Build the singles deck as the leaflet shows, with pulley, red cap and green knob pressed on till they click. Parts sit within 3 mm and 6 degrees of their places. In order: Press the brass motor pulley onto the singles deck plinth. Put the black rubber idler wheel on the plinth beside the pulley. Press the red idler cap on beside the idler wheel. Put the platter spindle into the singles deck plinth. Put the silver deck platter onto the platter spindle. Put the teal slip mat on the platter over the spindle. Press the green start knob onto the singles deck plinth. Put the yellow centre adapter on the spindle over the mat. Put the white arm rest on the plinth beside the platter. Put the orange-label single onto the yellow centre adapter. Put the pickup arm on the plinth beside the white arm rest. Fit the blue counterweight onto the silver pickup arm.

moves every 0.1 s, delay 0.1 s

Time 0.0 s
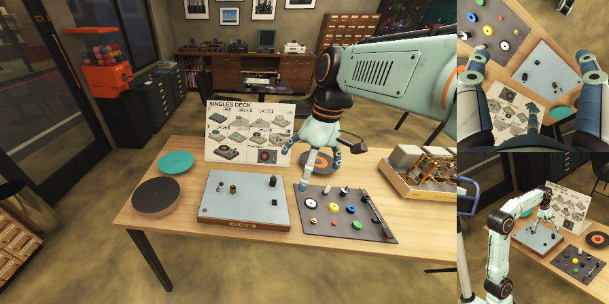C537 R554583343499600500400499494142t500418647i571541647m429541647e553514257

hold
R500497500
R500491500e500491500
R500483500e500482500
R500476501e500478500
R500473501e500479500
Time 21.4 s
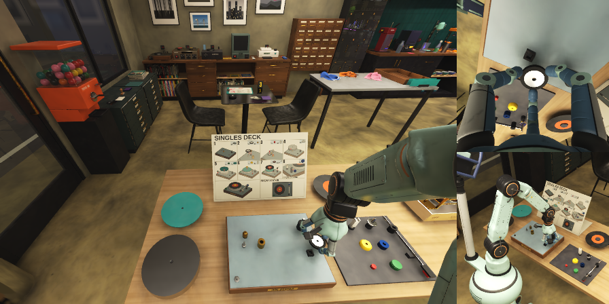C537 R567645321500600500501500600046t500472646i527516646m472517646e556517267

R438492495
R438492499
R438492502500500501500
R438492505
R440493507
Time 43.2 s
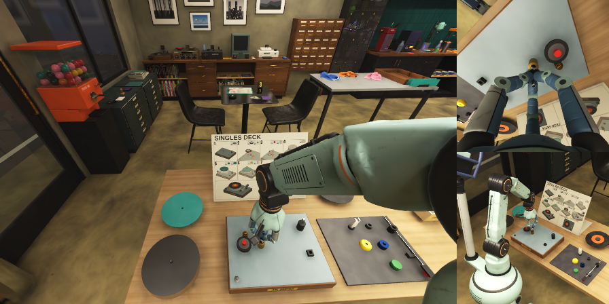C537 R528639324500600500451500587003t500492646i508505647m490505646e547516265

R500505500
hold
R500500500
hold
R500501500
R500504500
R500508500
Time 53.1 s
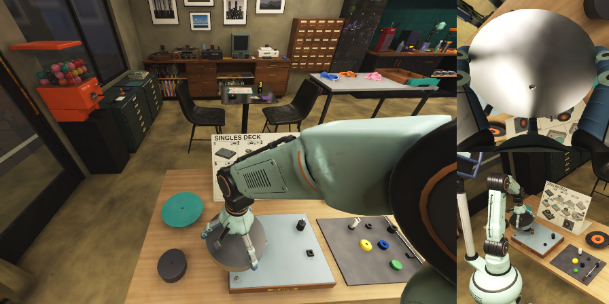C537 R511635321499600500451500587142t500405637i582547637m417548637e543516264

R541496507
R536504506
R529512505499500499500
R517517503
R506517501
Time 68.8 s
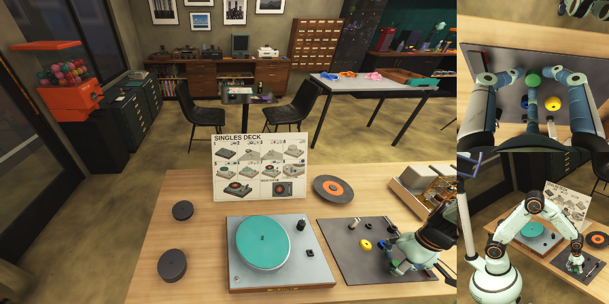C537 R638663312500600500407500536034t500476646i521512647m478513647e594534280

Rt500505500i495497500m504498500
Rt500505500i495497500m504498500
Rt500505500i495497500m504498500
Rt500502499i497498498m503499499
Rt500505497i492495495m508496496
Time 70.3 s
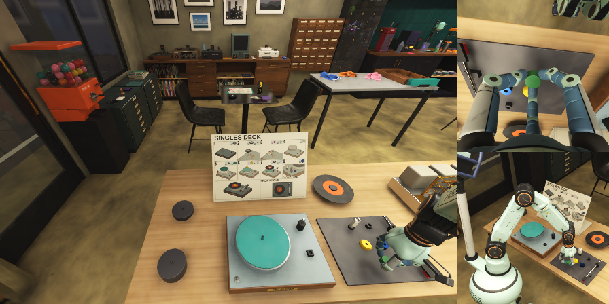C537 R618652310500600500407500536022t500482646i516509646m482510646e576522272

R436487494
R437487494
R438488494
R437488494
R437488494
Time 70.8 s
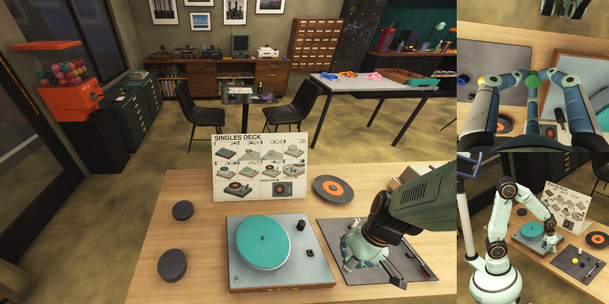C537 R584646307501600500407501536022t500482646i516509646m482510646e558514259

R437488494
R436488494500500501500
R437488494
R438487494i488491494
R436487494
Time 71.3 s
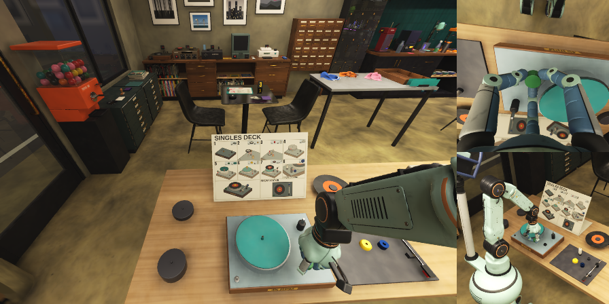C537 R550639303501600500407501536022t500482646i516509646m482510646e552511246

R436488495
R436488495
R440493495
R446501495
R457511497
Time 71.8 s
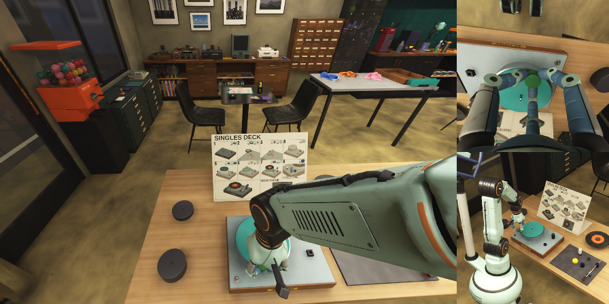C537 R517634300501600500407501536022t500482646i516509646m483510646e550511249

R472522498
R484529499
R493528500
R498522500
R500510500
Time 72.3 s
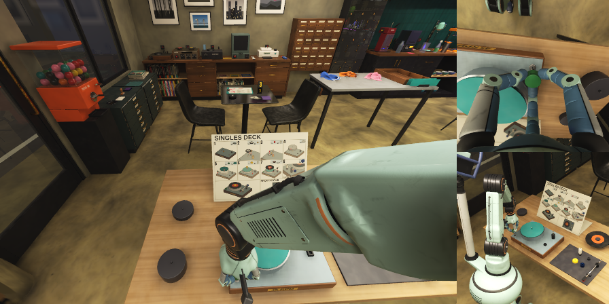C537 R507646299500600499407500536022t500482646i516509646m483510646e541515260

hold
R500500500
hold
hold
Ri487492493
hold
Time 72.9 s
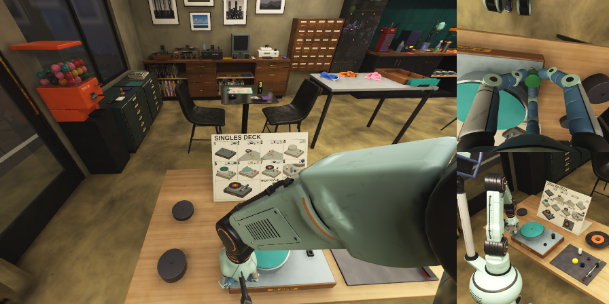C537 R507648299500600500407500536022t500482646i516509646m483510646e541515261

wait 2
R501503500
R501507500
R501509500
R500508500
R500504500
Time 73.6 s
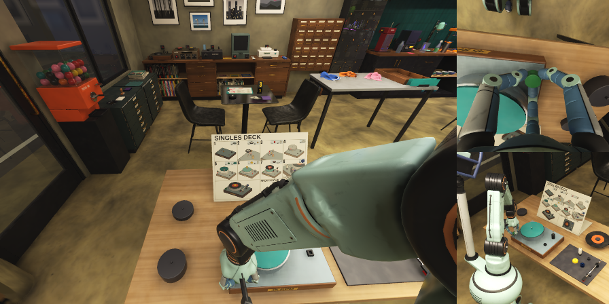C537 R507651299500600500407500536022t500482646i516509646m482510646e539516263

hold
hold
R500504500t500517492i479488487m520488488
R500507500t500524486i470483478m529483479
R500508500t500525485i470483477m530483478
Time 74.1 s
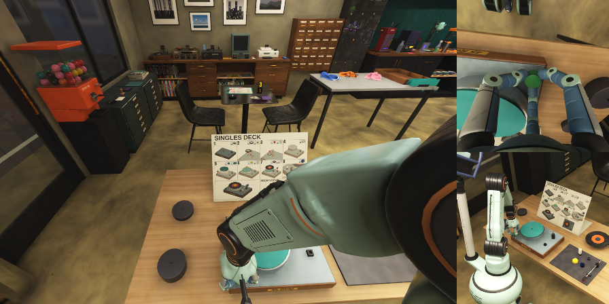C537 R507652299500600500407500536021t500482646i515509646m483509646e538517265

R500509500
R500511500t500524486
R500513500
R500513500
hold
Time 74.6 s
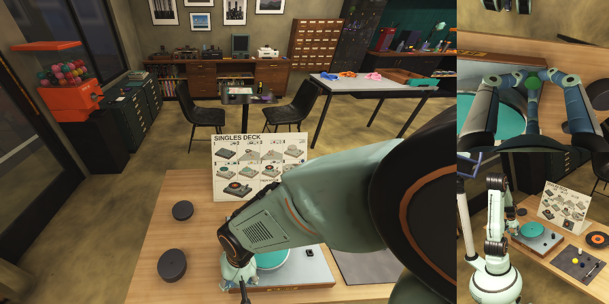C537 R507654299499600500407499536020t500483645i515509644m483509644e537518266

hold
R499508500
R499504500
R500500500
R500498500
R500498500
hold
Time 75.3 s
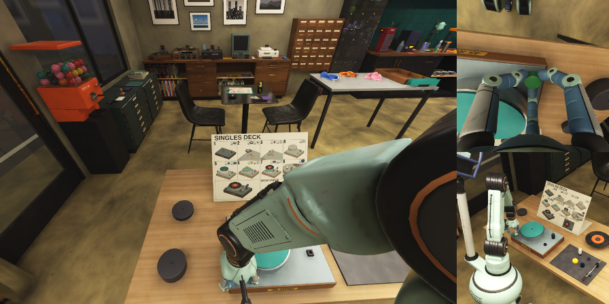C537 R507653299500600500407500536021t500482645i515509645m483509645e538517265

hold
Rt500513494i484490491m516491491
R500500500t500501500i499500500m501500500
Rt500498500i502501500m498501500
R500498500t500496500i503502500m497502500
R500486500
R501472500t500501500i499499500m501500500
R507466501500501500500t500490500i509505500m492505500
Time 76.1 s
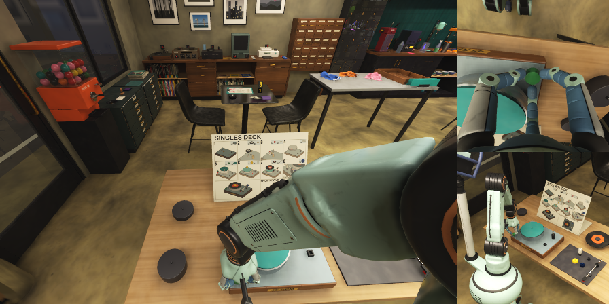C537 R507646299500600500407500536028t500478646i518511645m479511645e542515260

R516469504500502499500t500489501i510506501m492505501
R533479510500505499500i510505501m492505501
R548492513500509500500t500495500i505503501m496503501
R559499515500511500500t500498500i503501500
R564503516500511499500
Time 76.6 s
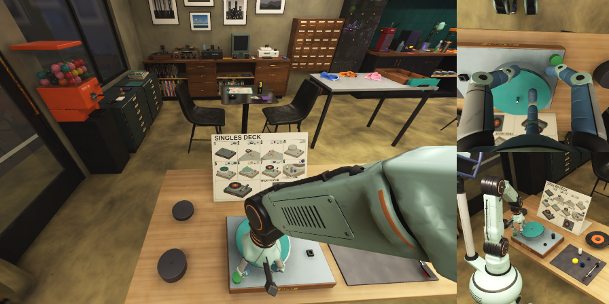C537 R527637304499600500412499547050t500467646i528516646m471516646e551512250

R566506517500511499500
R564506516500511499500
R565506517500511499500
R565506517500510498500
R566507516500511498500
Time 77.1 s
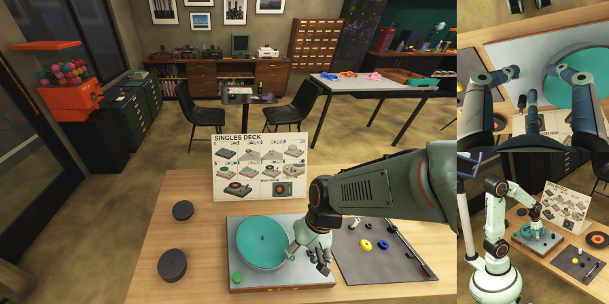C537 R561640313499600500423499563051t500466646i529517646m471516646e554513256

R566506516500511498500
R565506516500511498500
R565506516500511499500
R565507516501511499500
R566507517501511498500
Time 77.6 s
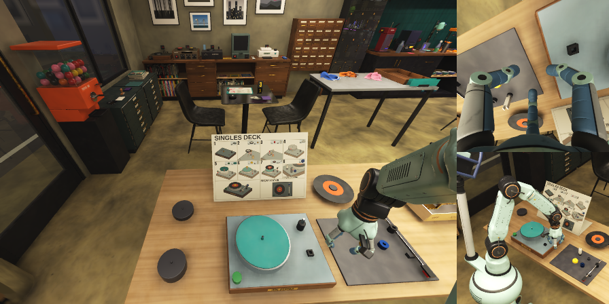C537 R596643322499600500437499578051t500466646i529517646m471516646e566519270

R562507516500511498500
R557509514500510499500
R545514511500508499500
R531519508500505499500
R516523504
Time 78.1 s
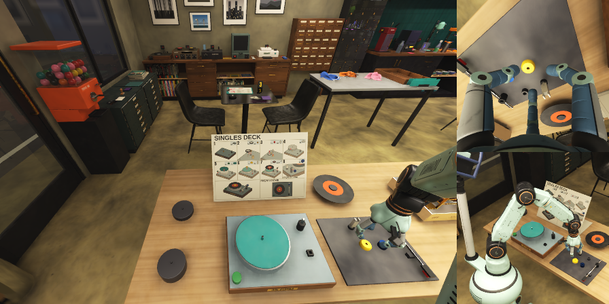C537 R623650329499600499451500587051t500466646i529517646m471517646e581528280

R505524501
R501515500
R500506500
hold
hold
hold
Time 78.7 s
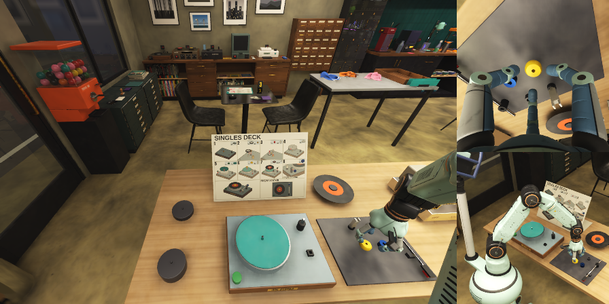C537 R624655329500600500451500587051t500466646i529517646m471517646e583531284

R500509501
R499518501
R499521501
R500517500t500505500i496498500m504498500
R500511500
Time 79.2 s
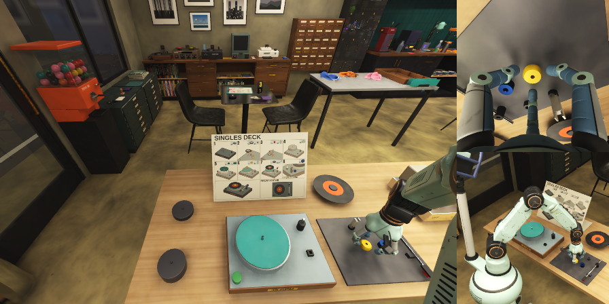C537 R624663329500600500451500587050t500467646i529516646m472516646e586535287

R500504500t500505500m504498500
Rt500505500i496498500m504498500
Rt500505500
Rt500505500i497498500m504498500
Rt500505500i497498500m504498500
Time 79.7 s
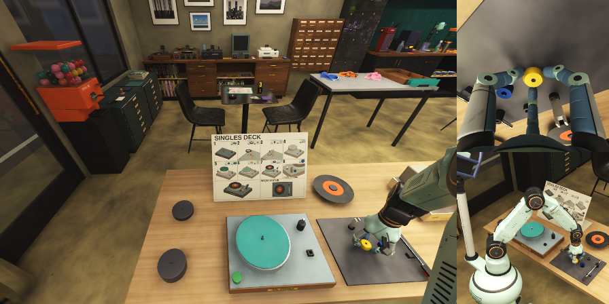C537 R624664329500600500451500587037t500476646i524514646m476514646e586536287

Rt500505500i497498500
Rt500499500i501500500m504498500
Rt500503499i497498499m503498499
Rt500506497i492495497m507496497
Rt500507497i491495497m507496497
hold
R499500500
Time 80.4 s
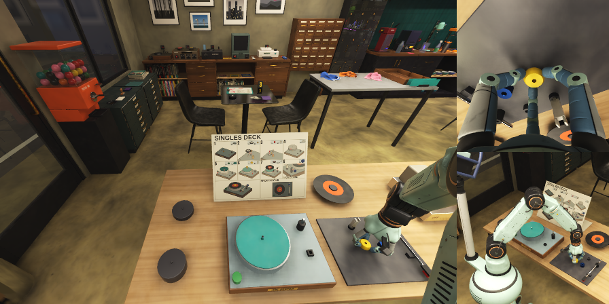C537 R624664329500600500451500587032t500478646i523513646m479512646e586536288

R498490500
R494479500
R482477499
R469481498
R456483498
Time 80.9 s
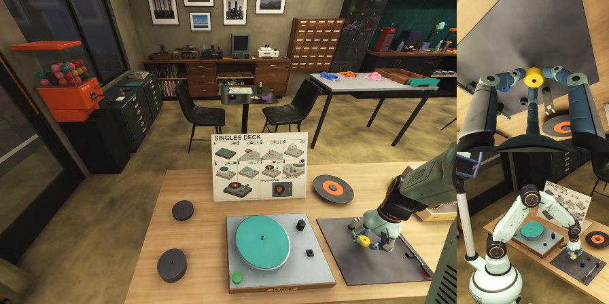C537 R616655329500600500451500587032t500478646i522513646m479512646e579529283

R447483498
R443484497
R442484496
R442483497
R441483497
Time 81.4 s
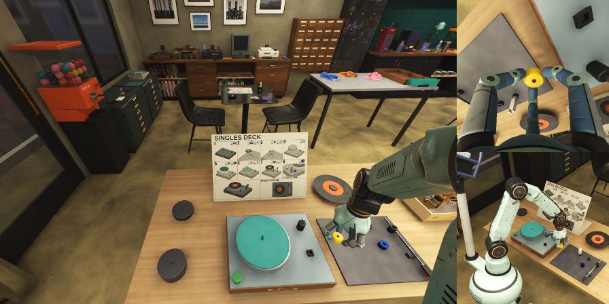C537 R583645327501600500451500587032t500478646i522513646m479512646e563520273

R441483497
R442484497
R442484497
R441484497
R441484497500500501500
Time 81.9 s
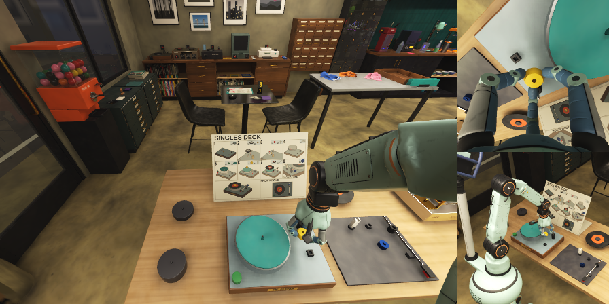C537 R554637325501600500450501587032t500478646i522513646m479512646e553515263

R442484497
R450489497
R458496498
R471506500
R485513500
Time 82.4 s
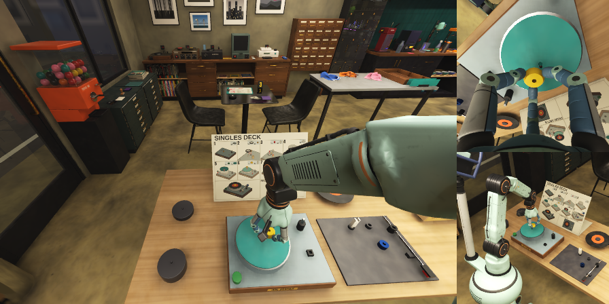C537 R530634324501600500451500587032t500478646i522513646m479512646e548515261

R494511500
hold
hold
hold
hold
hold
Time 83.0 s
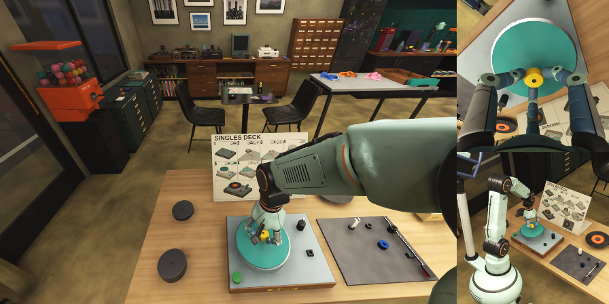C537 R528636324500600500451500587032t500478646i522513646m479512646e547515263

hold
R500506501
R501512501
R501514501
R500512501
R500508500
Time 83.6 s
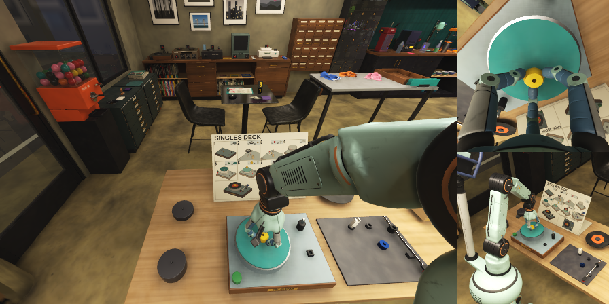C537 R529641324500600500451500587032t500478646i522513646m479512646e546517267

hold
hold
hold
R500501500t500503499i496497498m504498498
Rt500499500i499500500m501500500
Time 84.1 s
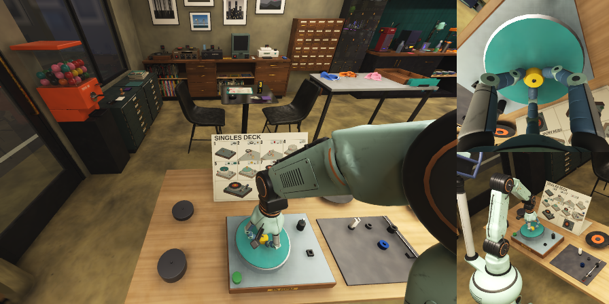C537 R529643324500600500451500587033t500478646i522513646m479512646e546517267

Rt500498500i502501500m498501500
R500499500t500496500i504502500m496502500
R500487500t500496500i504503500m496502500
R503475501t500500501i497498500m502499500
R516476504500497500500t500504499i495497499m504497499
R532487508500494500500t500502500i497498500m503498500
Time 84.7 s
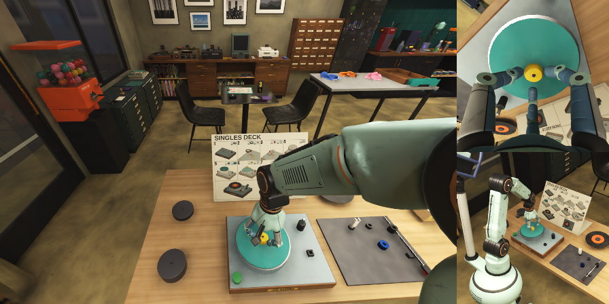C537 R530636324500600500450500587038t500474647i524514646m477513646e548515262

R547495513500492500500t500502500
R557500516500490500500t500504499i496498499m504498499
R561502517500489500500t500501500i499499500m501500500
R563503517500489499500t500498501i499500501m500501501
R563503517500489499500t500497501m498501501
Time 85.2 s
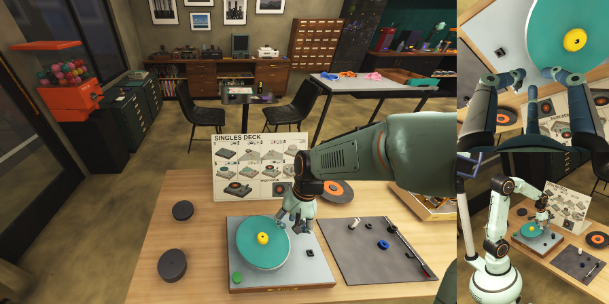C537 R557634332499600500436499577030t500478646i521512646m480511646e554517267

R563503516500489499500
R562503516500489499500
R562503517500489499500
R564503517500489499500
R561503516501489499500
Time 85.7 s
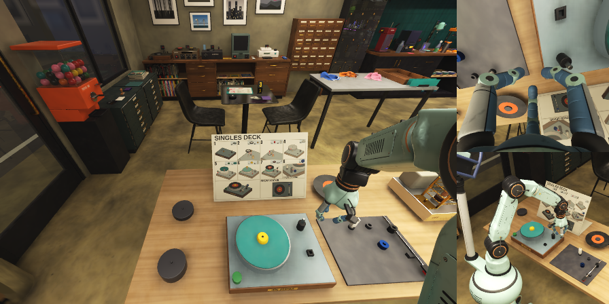C537 R591635341499600499421499562033t500476647i521513647m479512646e566523278

R558504515501489499500
R552506514500489499500
R541512512500492499500
R529518508500496499500
R515522504
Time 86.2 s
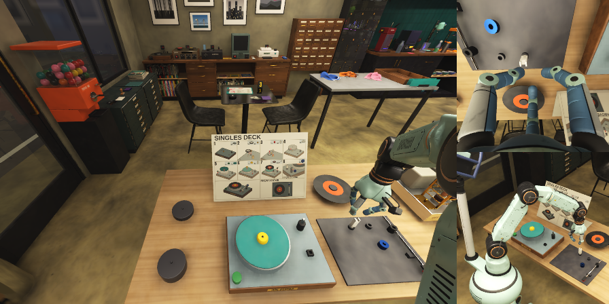C537 R618639348499600500412499547033t500476647i521513647m479512646e579533287

R504522501
R499514500
hold
hold
hold
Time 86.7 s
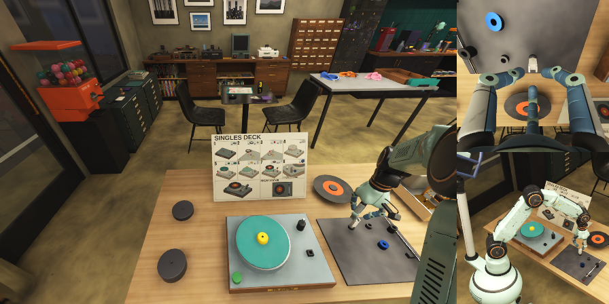C537 R620646349500600500412500547033t500476647i521513647m479512646e581535290

hold
R500509500
R500517500
R500520500
R500518500
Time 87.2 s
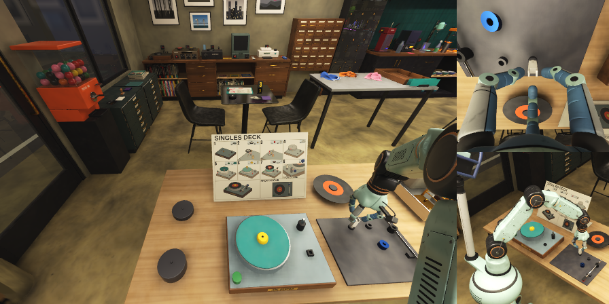C537 R620652349500600499412500547033t500476647i521513647m479512646e582538292

R500517500
R500514500t500505500i495497500m505497500
R500509500m509495500
R500503500t500505500i495497500m506497500
Rt500506500i495497500m505498500
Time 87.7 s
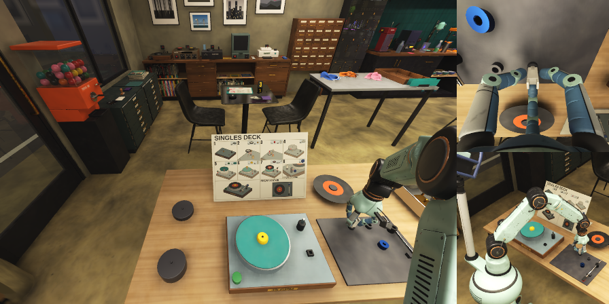C537 R620658349500600500412500547022t500480647i517510647m485509647e584540294

Rt500505500i495497500m503498500
Rt500503498i496497498m505497498
Rt500503497i495496496m505497497
Rt500506497i493494496m506496497
Ri495495498
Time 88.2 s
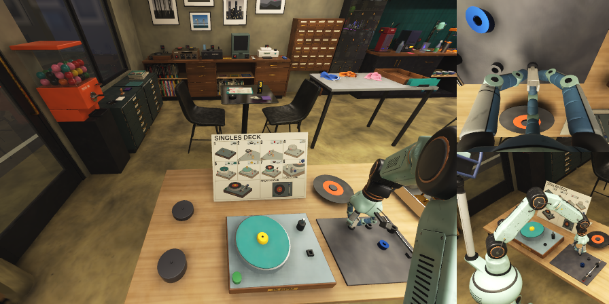C537 R620658349500600500412500547013t500483646i513509646m491505644e584540294

Rt500506499
Rt500505499i496494498m501500500
hold
hold
R500489500
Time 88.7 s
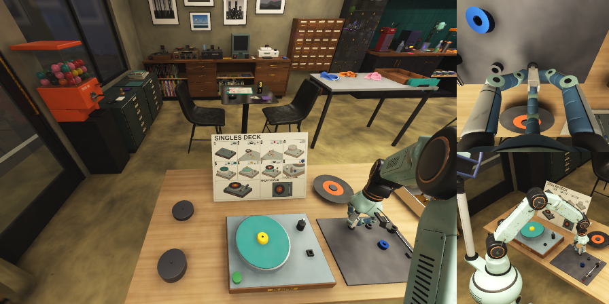C537 R620658348500600500412500547011t500484647i513510647m494504644e584540294

R499478499
R491476495
R481481489i495493497
R470485483500500500500
R461487479
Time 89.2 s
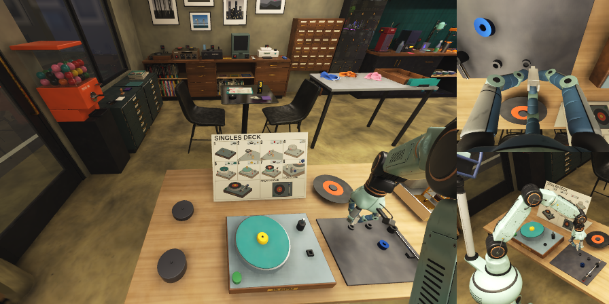C537 R613648344500600500412500547011t500484647i513510647m494504644e577532287

R455488476
R452488474
R452488473
R452489473i496492497
R452489474
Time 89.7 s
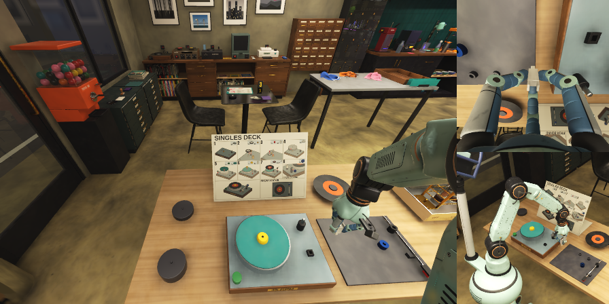C537 R588642330500600500412500547011t500484647i513509647m494504644e563520272

R453490475
R459494478
R467500482
R479508489
R489514495
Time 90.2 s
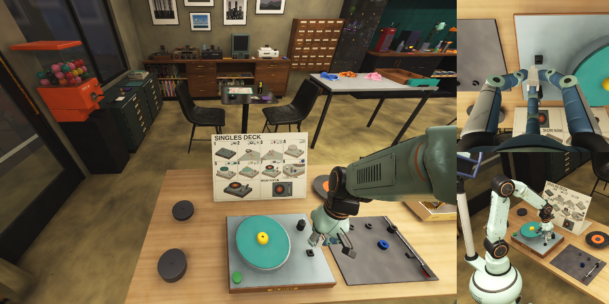C537 R568641320500600500412500547011t500484647i513509647m494504644e556515262

R496511498
hold
hold
hold
R500500500500499500500
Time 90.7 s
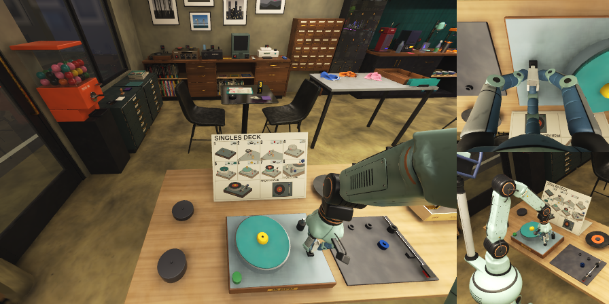C537 R567643319500600500412500547011t500484647i513509647m494504644e556515264

hold
hold
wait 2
R500504500502499500500
R500509500503497500500
R500511500
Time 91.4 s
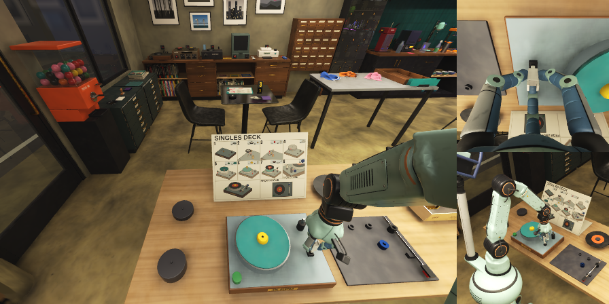C537 R567645319500600502410499544011t500484647i513509647m494504644e556516264

R500510500
R500506500
hold
R500500500i497493497
hold
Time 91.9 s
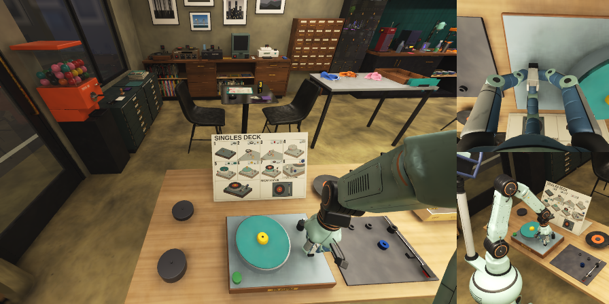C537 R567648319500600503410499544011t500484647i513509647m494504644e556516266

Rt500504498i497495498
R500501500t500501499i499498499
Rt500499500i500501500m499501500
R500501500t500497500i502502500m497502500
R500498500t500495500i504502500m495503500
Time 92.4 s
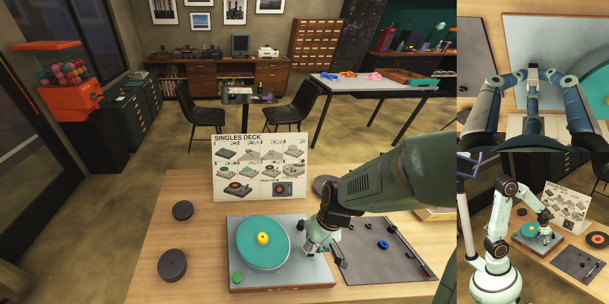C537 R567648319500600502410499544013t500482647i514510647m493504644e556517267

R500486500t500492500i508503500m489506502
R500472500t500495500i505502500m490506503
R500464500m492505503
R502463502t500497499i504502499m492504501
R509469511500503500500t500485500i514507500m484509501
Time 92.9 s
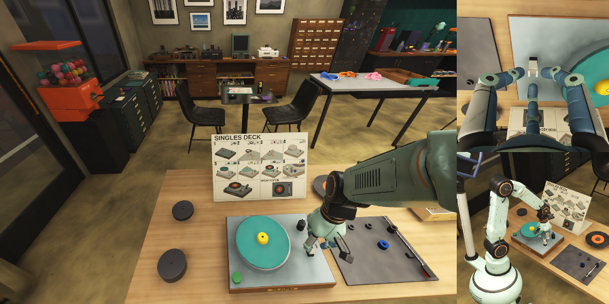C537 R567634319500600503410499544032t500475647i521513647m481512646e554513256

R517477522499507500500t500474500i524513500m475514500
R526490536499512500500t500466500i531517500m468518500
R533504545499516500500t500463499i533519499m466520499
R538511550500518500500t500463496i534520496m465520496
R540513551500518500500t500464489i534520488m466520488
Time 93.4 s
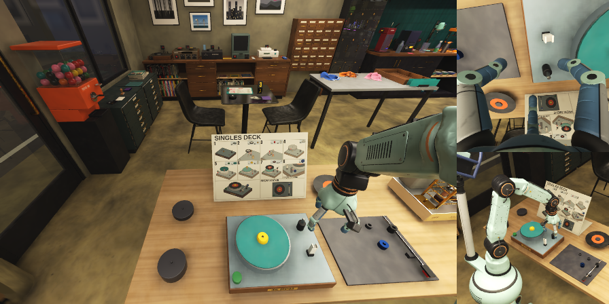C537 R580629336500600501421499561118t500432647i558533647m443533648e560518270

R539513551500518500500t500469483i529517484m471517484
R540513552500518500500t500480487
R539513551501518499500t500493494
R540514552501518499500t500496496
R539514552501518499500t500498498
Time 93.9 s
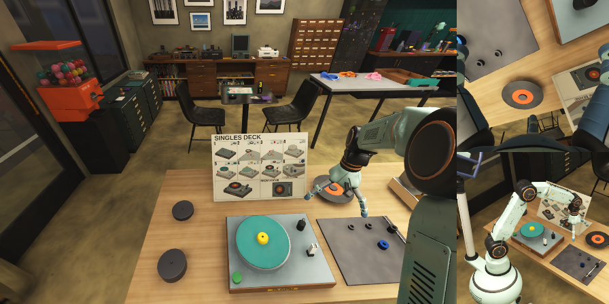C537 R601636364500600500445500584142t500396632i591553632m409553632e573537295

R539514552501518499500
R536514548500518500500t500499499
R534515544500517500500
R526518534501512499500
R517521523501507499500
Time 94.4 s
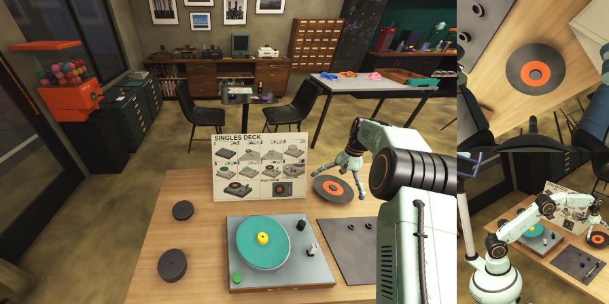C537 R621643389499600499474501597142t500395630i591553632m409553632e587570313

R508524512
R503524505
R500514501
R499505500501500500500
hold
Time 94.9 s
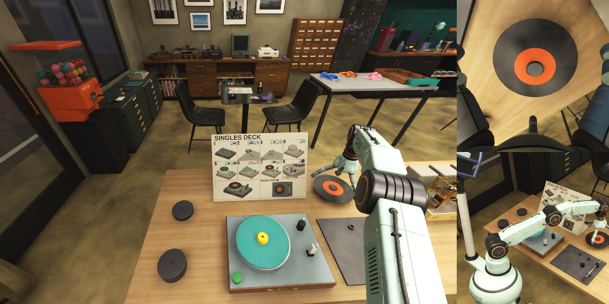C537 R624653394500600500478500598142t500395630i591553632m409553632e589580315

hold
hold
R499511502
R498523503500499500500
R498526503
